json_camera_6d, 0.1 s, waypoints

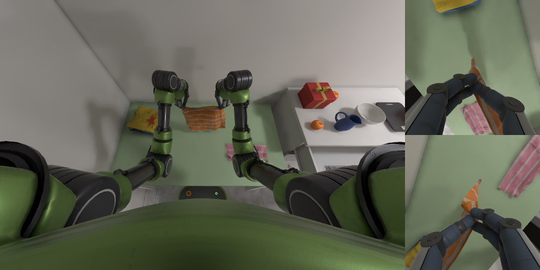R 100 -162 739, 0 43 90, 55 75 -36, 0, tips 0 -6 145, 12 5 147, -12 4 147. L -104 -162 739, 0 43 90, 53 -77 37, 0, tips 0 5 144, 12 -2 146, -12 -4 147. Base. Head 0 64. Camera 1683, 0 -43 -90
{"right": {"position": [0.100, -0.162, 0.739], "rotation": [0.837, -0.494, 0.235, 0.547, 0.754, -0.362], "gripper": 0.000, "thumb": [0.000, -0.006, 0.145], "index": [0.012, 0.005, 0.147], "middle": [-0.012, 0.004, 0.147]}, "left": {"position": [-0.104, -0.162, 0.739], "rotation": [-0.850, -0.475, 0.227, 0.526, -0.766, 0.369], "gripper": 0.000, "thumb": [0.000, 0.005, 0.144], "index": [0.012, -0.002, 0.146], "middle": [-0.012, -0.004, 0.147]}, "base": [0.000, 0.000, 0.000], "head": [0.002, 1.121]}

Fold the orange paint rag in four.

{"right": {"position": [0.100, -0.162, 0.739], "rotation": [0.840, -0.489, 0.234, 0.542, 0.759, -0.361], "gripper": 0.000, "thumb": [0.000, 0.014, 0.135], "index": [0.012, -0.010, 0.139], "middle": [-0.012, -0.011, 0.139]}, "left": {"position": [-0.104, -0.162, 0.739], "rotation": [-0.850, -0.475, 0.227, 0.526, -0.766, 0.369], "gripper": 0.001, "thumb": [0.000, -0.013, 0.135], "index": [0.012, 0.013, 0.139], "middle": [-0.012, 0.011, 0.139]}, "base": [0.000, 0.000, 0.000], "head": [0.015, 1.116]}
